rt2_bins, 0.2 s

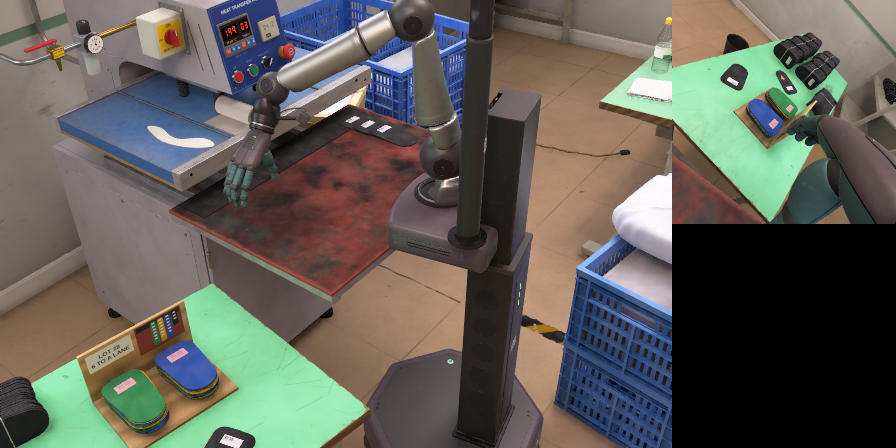R 411 285 359, 0 -1 -100, 9 100 -1, 96, tips 15 -18 120, 21 111 121, 4 112 122, -13 112 118, -28 110 99. Base. Camera -477 1481 1296, 41 -71 -58, -88 -47 -5

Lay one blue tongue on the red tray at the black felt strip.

0 130 160 109 129 127 123 0 128 128 128 128 128 128 128 128 128 128 128 128 128 128 128 128 128 128
